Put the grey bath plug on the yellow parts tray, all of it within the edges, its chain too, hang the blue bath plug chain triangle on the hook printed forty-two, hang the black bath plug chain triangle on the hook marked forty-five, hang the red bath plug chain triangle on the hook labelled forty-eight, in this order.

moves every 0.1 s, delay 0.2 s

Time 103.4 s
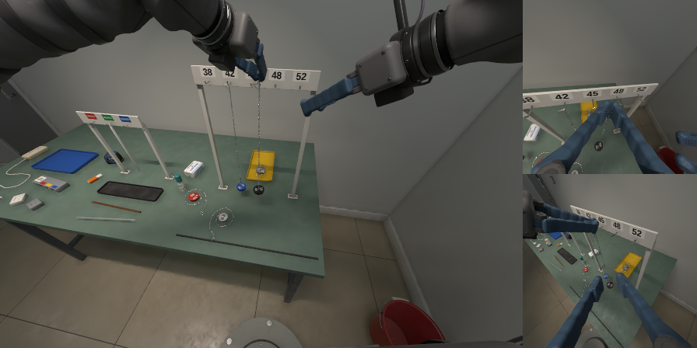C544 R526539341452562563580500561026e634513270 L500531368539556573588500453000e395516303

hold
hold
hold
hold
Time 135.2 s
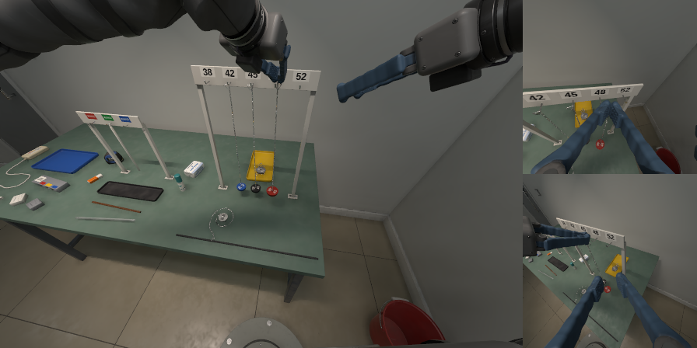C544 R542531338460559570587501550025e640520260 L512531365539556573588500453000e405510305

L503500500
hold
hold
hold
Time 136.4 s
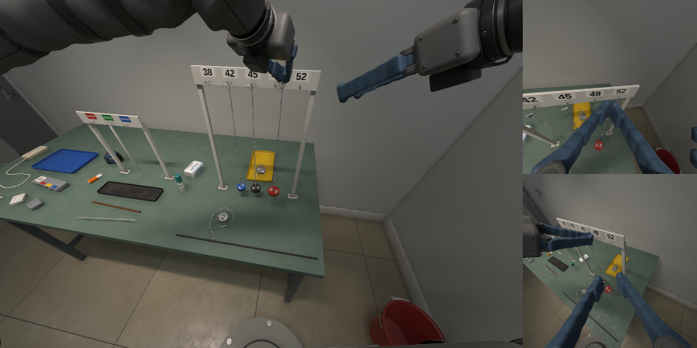C544 R542531338460559570587501550025e640520260 L514531365539556573588500453000e408510305

hold
hold
hold
hold
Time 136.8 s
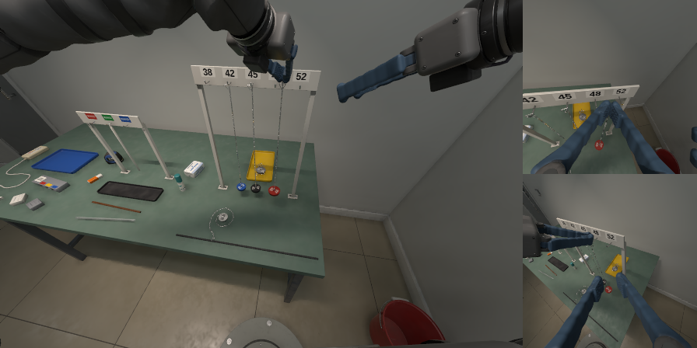C544 R542531338460559570587501550025e640520260 L514531365539556573588500453000e408510305

hold
hold
hold
hold
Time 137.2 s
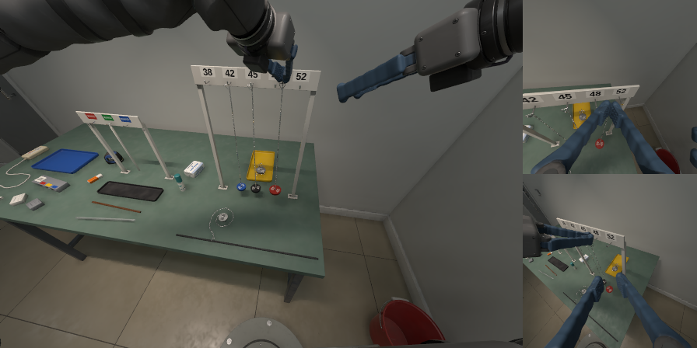C544 R542531338460559570587501550025e640520260 L514531365539556573588500453000e408510305

hold
hold
hold
hold
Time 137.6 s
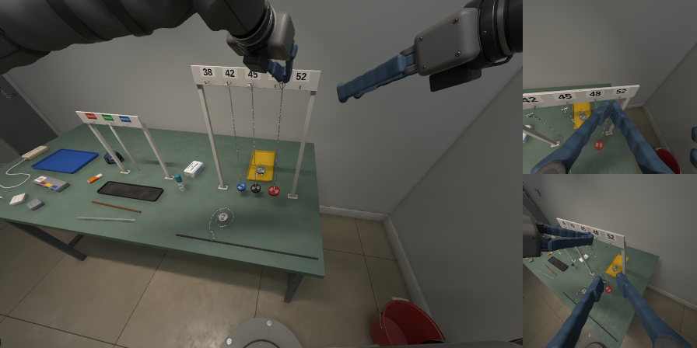C544 R542531338460559570587501550025e640520260 L514531365539556573588500453000e408510305

hold
R497503503501500500500 L498500501
R494507506502500501500 L495500502
R487516512503500501500 L491501505
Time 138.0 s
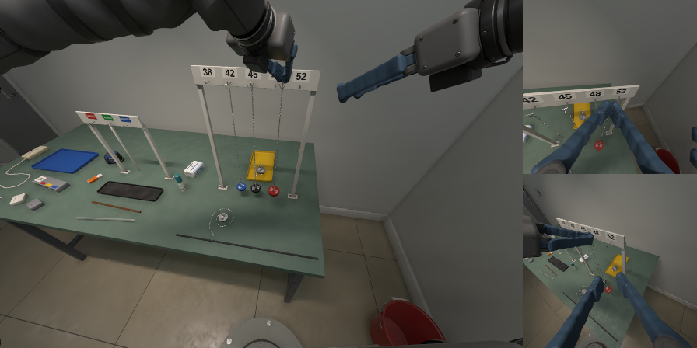C544 R542531338460559570587501550025e640520260 L514531365539556573588500453000e408510305

R481522518505500502500 L489501506
R476528522506500503500 L490501508
R473530524506500504500 L491501509
R472532524506500504500 L495501509
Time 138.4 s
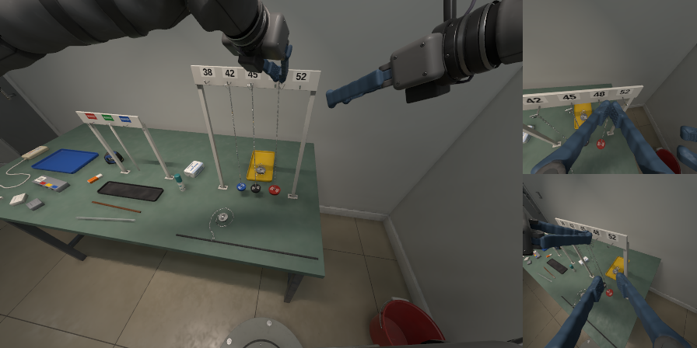C544 R538536343459556572587500550025e639520263 L512531367539556573588500453000e406511305

R472532524507500504500 L498501509501500500500
R472533525507499504500 L501500508504500498500
R472532525507499504500e483504534 L503500508507500497500
R472532525507499504500 L503502507509500495500
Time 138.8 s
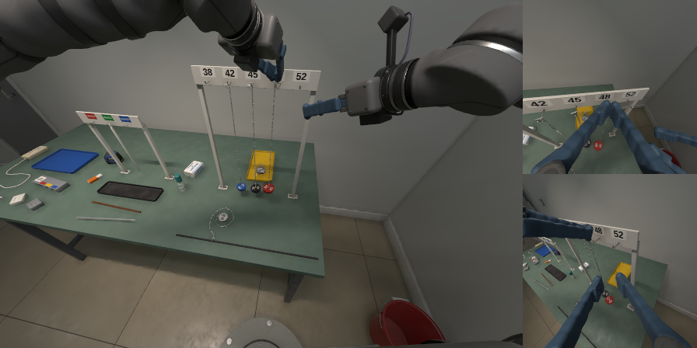C544 R529546351457549576587500549025e636520272 L510532370539556573588500453000e404512305

R472531523507500504500 L503503507510500495500
R474528523506500503500 L502504506509501495500
R475523523505500503500 L501505505507501496500
R479515524 L500505504e496506501
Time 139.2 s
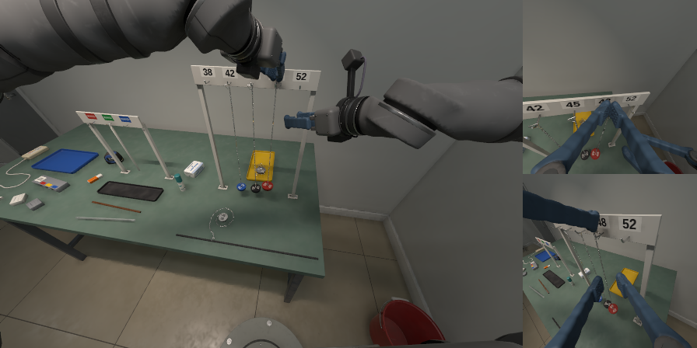C544 R520557359455542579587500550025e630521284 L511532372541546578588500453000e403515306

R482508524 L500504503503500498500
R485503524e483498518
R487501523e484497515
R489501519e487497512
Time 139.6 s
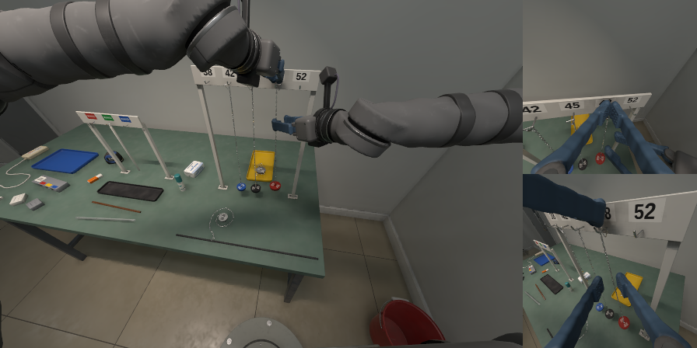C544 R513562367454538580587500550025e624525294 L511534374543541580588500453000e401518307

R492500513
hold
R498499503
hold
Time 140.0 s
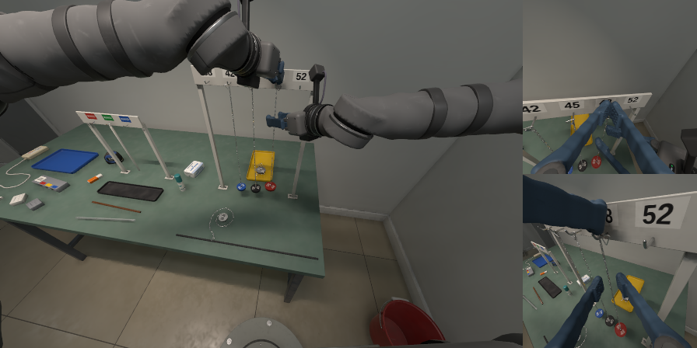C544 R510562373454538580587500550025e619524298 L511534374543540581588500453000e401518307

R500500501501500500474
R500500500
hold
hold
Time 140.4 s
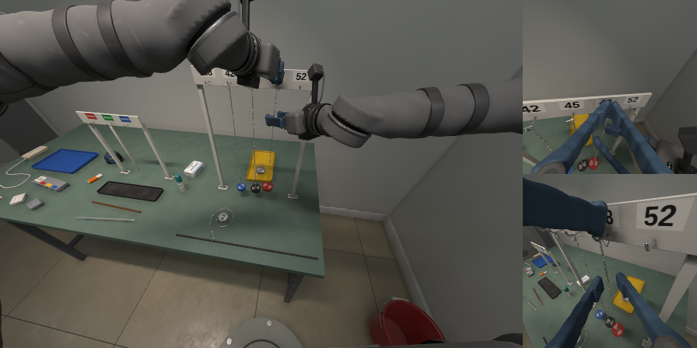C544 R509562373454538580587500550025e619524299 L511534374543540581588500453000e401518307

hold
hold
hold
hold
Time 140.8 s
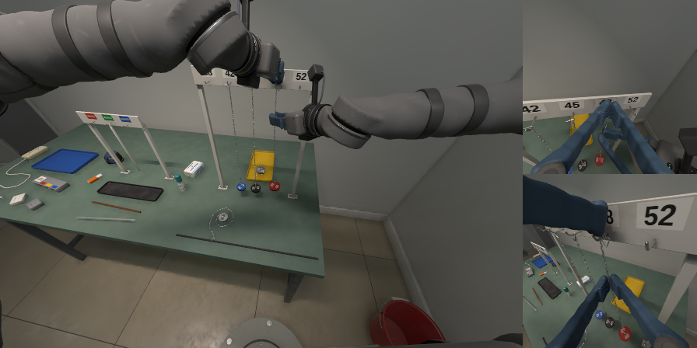C544 R509562373454537581587499550002e619524299 L511534374543540581588500453000e401518307

hold
hold
hold
hold
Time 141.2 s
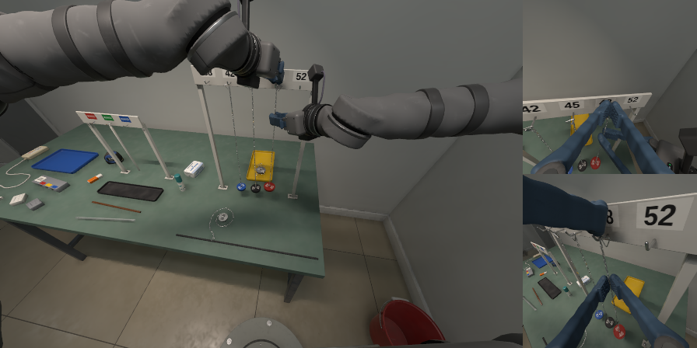C544 R509562373454537581587499550002e619524299 L511534374543540581588500453000e401518307

hold
hold
hold
hold
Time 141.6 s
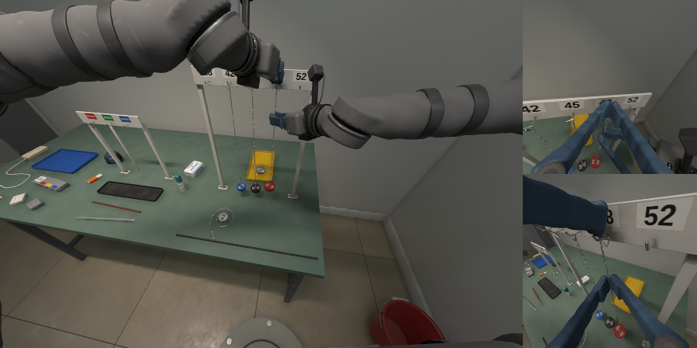C544 R509562373454537581587499550002e619524299 L511534374543540581588500453000e401518307

hold
hold
hold
hold
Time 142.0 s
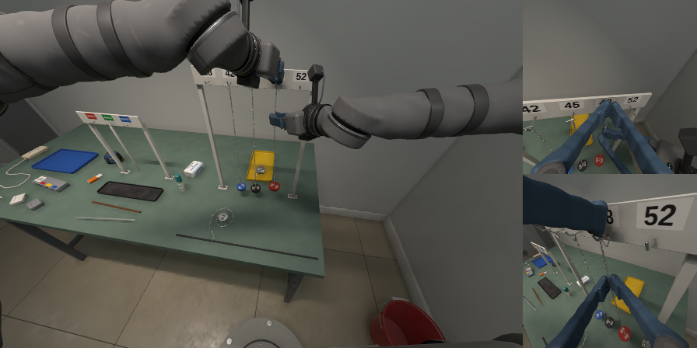C544 R509562373454537581587499550002e619524299 L511534374543540581588500453000e401518307

hold
hold
hold
hold
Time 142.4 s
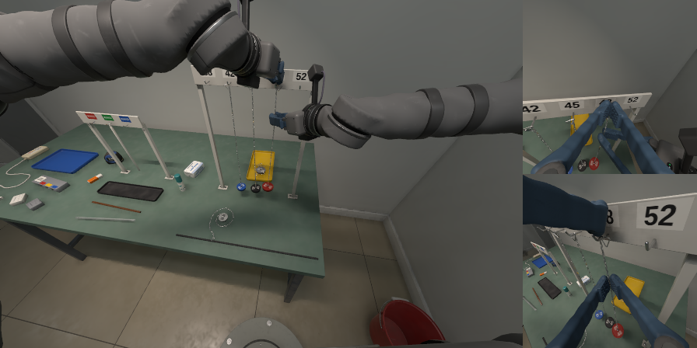C544 R509562373454537581587499550002e619524299 L511534374543540581588500453000e401518307

hold
hold
hold
hold
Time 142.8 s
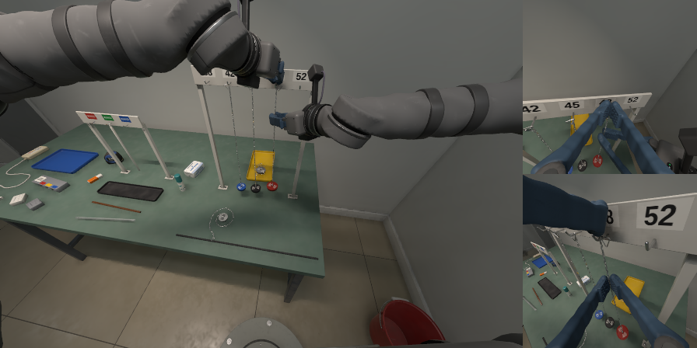C544 R509562373454537581587499550001e619524299 L511534374543540581588500453000e401518307

hold
hold
hold
hold
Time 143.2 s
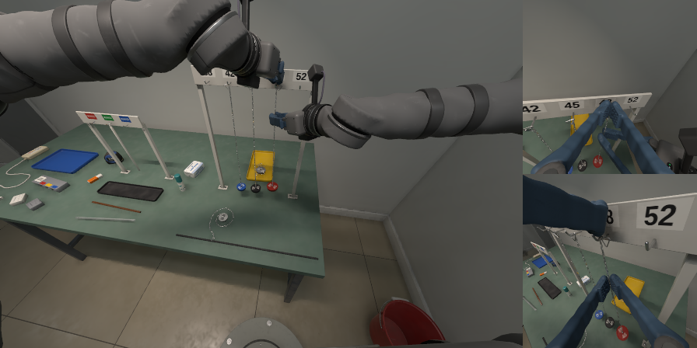C544 R509562373454537581587499550001e619524299 L511534374543540581588500453000e401518307

hold
hold
hold
hold
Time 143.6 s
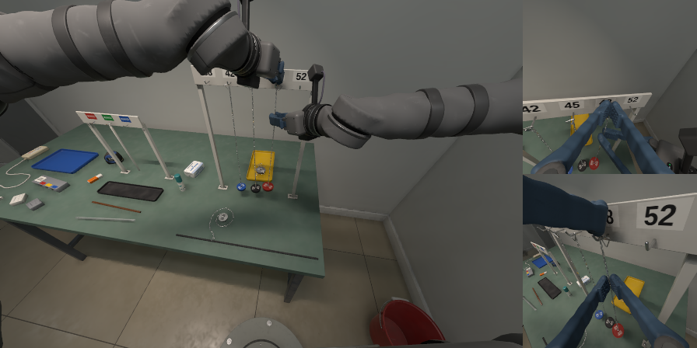C544 R509562373454537581587499550001e619524299 L511534374543540581588500453000e401518307

hold
hold
hold
hold
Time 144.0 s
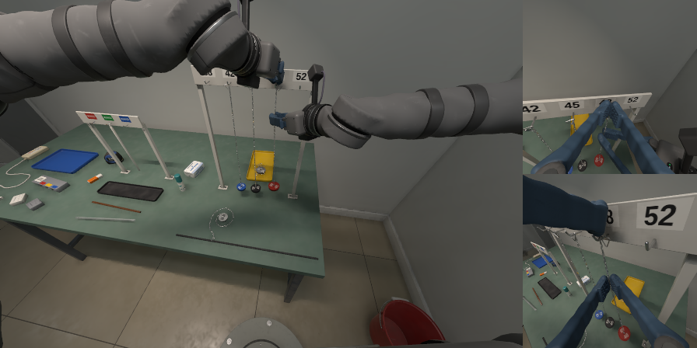C544 R509562373454537581587499550001e619524299 L511534374543540581588500453000e401518307

hold
hold
hold
hold
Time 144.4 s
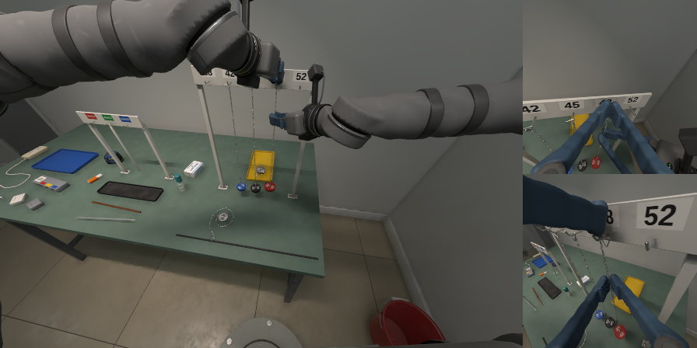C544 R509562373454537581587499550001e619524299 L511534374543540581588500453000e401518307

hold
hold
hold
hold
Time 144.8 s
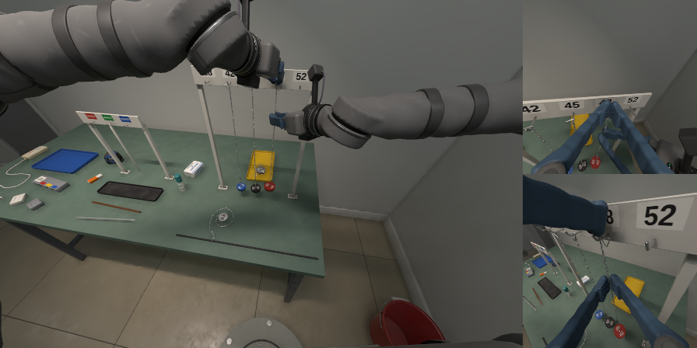C544 R509562373454537581587499550001e619524299 L511534374543540581588500453000e401518307

hold
hold
hold
hold
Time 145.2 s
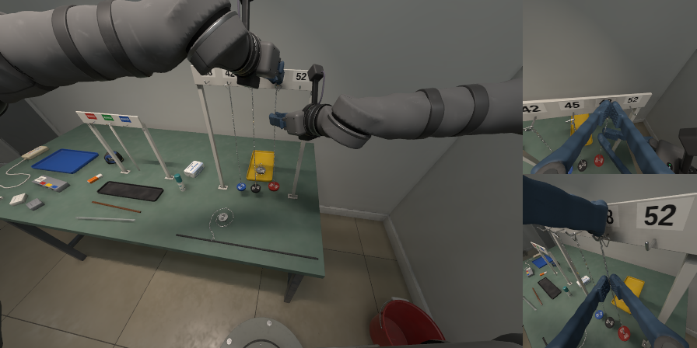C544 R509562373454537581587499550001e619524299 L511534374543540581588500453000e401518307

hold
hold
hold
hold
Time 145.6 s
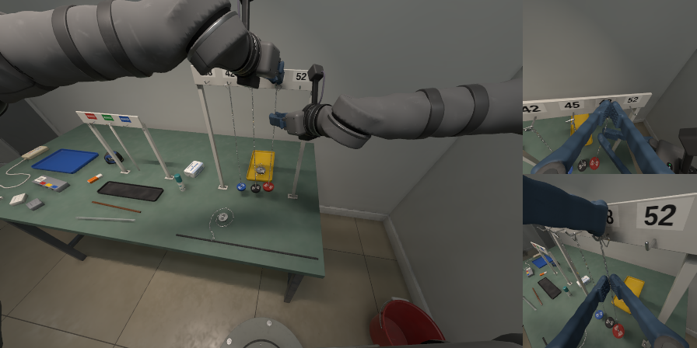C544 R509562373454537581587499550001e619524299 L511534374543540581588500453000e401518307

hold
hold
hold
hold
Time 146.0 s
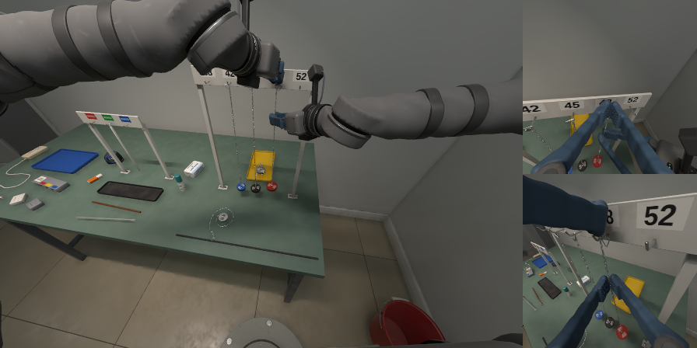C544 R509562373454537581587499550001e619524299 L511534374543540581588500453000e401518307

hold
hold
hold
hold
